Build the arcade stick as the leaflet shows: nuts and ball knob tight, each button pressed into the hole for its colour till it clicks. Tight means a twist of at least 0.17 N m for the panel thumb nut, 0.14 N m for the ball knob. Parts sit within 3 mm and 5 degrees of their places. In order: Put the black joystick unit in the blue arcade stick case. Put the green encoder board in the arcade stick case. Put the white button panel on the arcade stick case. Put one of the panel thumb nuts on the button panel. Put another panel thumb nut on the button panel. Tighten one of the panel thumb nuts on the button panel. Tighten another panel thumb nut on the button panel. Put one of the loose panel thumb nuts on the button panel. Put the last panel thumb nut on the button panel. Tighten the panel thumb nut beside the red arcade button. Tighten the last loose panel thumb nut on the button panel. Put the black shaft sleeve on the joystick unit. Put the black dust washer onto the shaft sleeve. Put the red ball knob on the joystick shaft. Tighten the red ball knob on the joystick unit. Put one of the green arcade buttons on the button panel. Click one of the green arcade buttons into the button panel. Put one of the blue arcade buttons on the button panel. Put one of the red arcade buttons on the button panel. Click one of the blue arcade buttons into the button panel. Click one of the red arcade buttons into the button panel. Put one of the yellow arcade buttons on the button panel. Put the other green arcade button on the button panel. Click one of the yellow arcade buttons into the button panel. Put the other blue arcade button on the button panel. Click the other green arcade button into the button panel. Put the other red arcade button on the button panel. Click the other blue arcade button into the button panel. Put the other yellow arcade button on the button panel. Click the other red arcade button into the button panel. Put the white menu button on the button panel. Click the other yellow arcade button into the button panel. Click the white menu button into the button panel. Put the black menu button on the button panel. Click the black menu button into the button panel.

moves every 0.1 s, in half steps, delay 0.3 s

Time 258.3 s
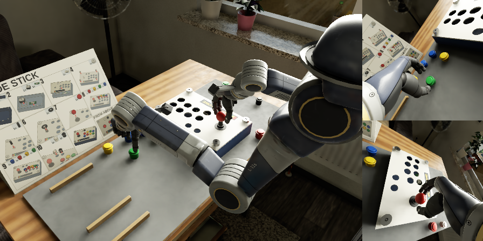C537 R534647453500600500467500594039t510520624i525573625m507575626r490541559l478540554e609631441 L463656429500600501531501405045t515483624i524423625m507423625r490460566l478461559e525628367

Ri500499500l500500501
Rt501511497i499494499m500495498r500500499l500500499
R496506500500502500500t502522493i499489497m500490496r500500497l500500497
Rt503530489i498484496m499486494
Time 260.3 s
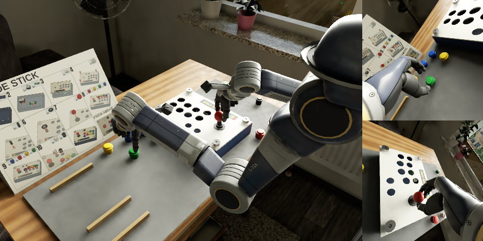C537 R534647453500600500486500599021t514530624i525570625m506563623r490542556l478542551e604630443 L463656429500600501531501405045t515483624i524423625m507423625r490460566l478461559e525628367

Rt501497500i500503500m500502500
R494506501500480498500t501497500i500504500m500504500
R494504503500438498500t501492500i500506500m500509501r500499502l500499501
R496504502500410500500t501491500i499502500m500510501r500499504l501497503
R498504500502402502500t501492500i499500500m500507501r500501505l500498505
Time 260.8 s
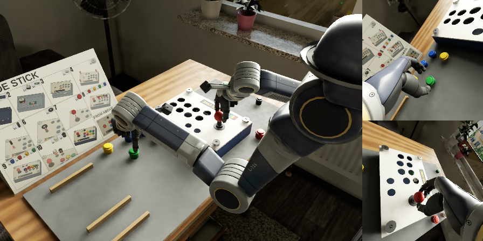C537 R534647453500600500487500599026t514527624i525572626m506563623r490542556l478542551e604630443 L463656429500600501531501405045t515483624i524423625m507423625r490460566l478461559e525628367

R496502500502400502500t501498501r500500506l500499503
R494502503500402500500i500499500l500500502
R494504503500426502500t500502500r500499503l501500502
R494506503500464502500r500500502
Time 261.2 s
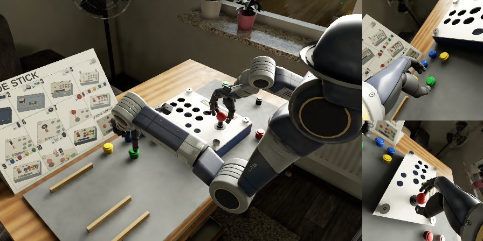C537 R534647453501600499442501581040t515519624i524576626m506573624r490540559l479540553e617633436 L463656429500600501531501405045t515483624i524423625m507423625r490460566l478461559e525628367

Rt500506500i500494500m500493501r500500502l500500503
Rt500505500m500491501
R498504500500502500500t500505500i500494500m500495500l500500502
Rt500505500i500494500m500500499
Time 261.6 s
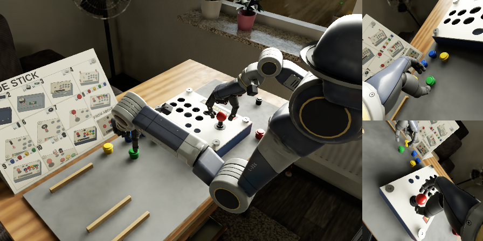C537 R534647453500600500405500533041t515519624i524575626m506574625r490540565l479539557e620634432 L463656430500600500531501405045t515483624i524423625m507423625r490460566l478461559e525628367

R496506500500502500500
R494506501500502500500t500505499i499497499m500495499
R496506500500502500500t501516495i498491497m500489497r500500497l500500498
R496506500500502498500t503526491i498486495m500485495l501500497
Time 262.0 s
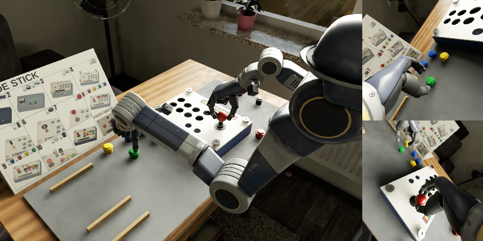C537 R534647453500600500406500533029t515524625i524568626m506569626r490540566l479539560e620634432 L463656429500600501531501405045t515483624i524423625m507423625r490460566l478461559e525628367

R496504500500516498500t503524492i499488496m500488495r500500497
R496504500500538500500t502518495i499491498m500490497r500500497l501501497
R496504500500552500500t503519494i498491497r500500497
R496504502500558500500t506521493i498490497m499488495r500500497l500500498
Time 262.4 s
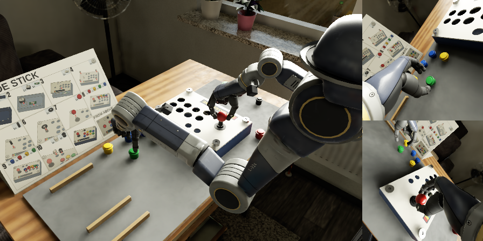C537 R534647453500600500406500535026t515526624i524567625m506567625r490540564l479539558e620634432 L463656429500600501531501405045t515483624i524423625m507423625r490460566l478461559e525628367

R496504502500560500500t510522493m499486495r500500497l500500498
R498504502500560500500t514522494l500500498
R496504500500560500500m499488496r500501497l500501498e478498521
R496504500500560498500t514520494i497489497m499490496l500501498
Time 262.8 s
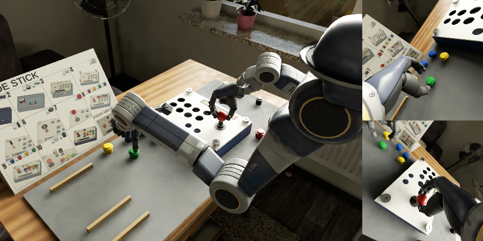C537 R534647453500600500424500565025t507527623i525565625m507568626r490540560l479540555e619633434 L463656429500600501531501405045t515483624i524423625m507423625r490460566l478461559e525628367

R496504498500546498500t514518495m499493498
R494506499500524498500t512515496i497489498m500501501r499501499l500501499
Rt508511498i498487497m500500501
Rt508508498i498489497r499501499
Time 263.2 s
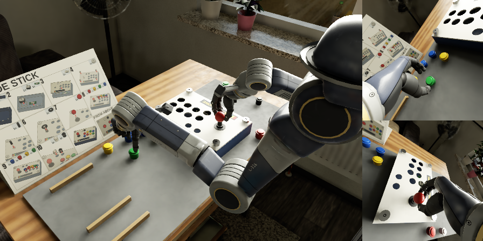C537 R534647453499600500460500592020t511529623i525568625m506560623r491541557l479541552e611632441 L463656429499600500531501405045t515483624i524423625m507423625r490460566l478461559e525629367

Rt507506499i498491498m500499500r500502499
Rt505503500i498493499m500502501
Rt504501500i499494499m500504501r500501500
R492506501500500500500t502501500i500497499m500501500
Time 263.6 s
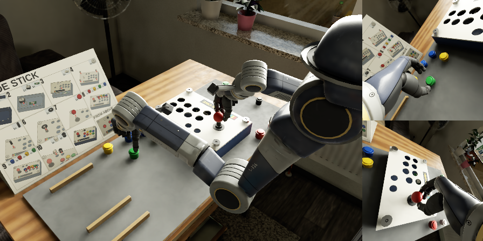C537 R535647453500600500471500596016t514531623i524566626m506558623r490542556l478542551e608631442 L463656429499600501531501405045t515483624i524423625m507423625r490460566l478461559e525629367

R490506501t500501499i501501499m500498499r500499500
R490506501500500500500t501500500i500502500m500499500
R490506501500502500500t502499500i500504500m500502500
R492506501500500498500t502497500i500504500m500504500
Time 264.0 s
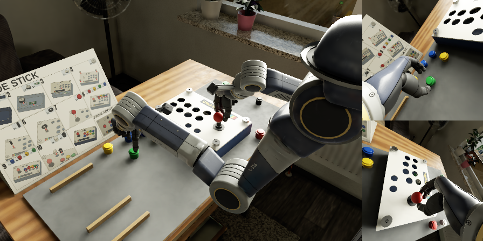C537 R534647453500600500471500596019t514529624i523565626m506560624r490543556l478542551e608631443 L463656429499600501531501405045t515483624i524423625m507423625r490460566l478461559e525629367

R492506501500496498500t503492501i500508500m500511501r500499502l500499501
R494506501500472500500t504490500i500506500m500512501r500497503l500499503
R496506500500434500500t504490500m500510501r500499506l500499503
R496504500500408500500t502495500m501505501r500499504l501499506
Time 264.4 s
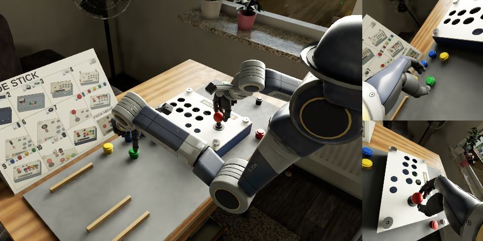C537 R534647453500600500473500596023t511527623i524569625m506561623r490542556l478542551e607631443 L463656429499600501531501405045t515483624i524423625m507423625r490460566l478461559e525629367

R496502502502400500500t500500501r500500503
R496504502502400500500t499503501r500500502l501499504
R494504503500400500500m500501500r500500502l500500502
R492504503500414502500r500500502l500500501
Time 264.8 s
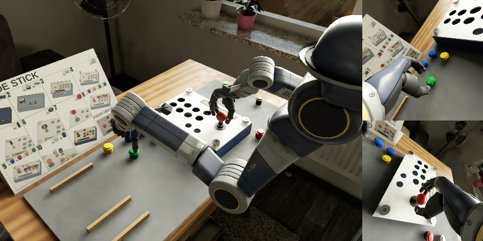C537 R533647453501600499435501576043t516516624i524575625m506573625r490540561l478540555e616633437 L463656429500600501531501405045t515483624i524423625m507423625r490460566l478461559e525629367

R492504503500438502500r500500502l500500501
R496504500498464502500r500500502
hold
R498506500500496500500
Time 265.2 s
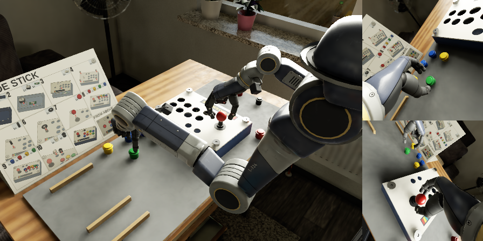C537 R533647453501600501401500515041t515519625i524575625m507575625r490540564l479539559e619634435 L463656429500600501531501405045t515483624i524423625m507423625r490460566l478461559e525629367

hold
hold
R494504503
hold
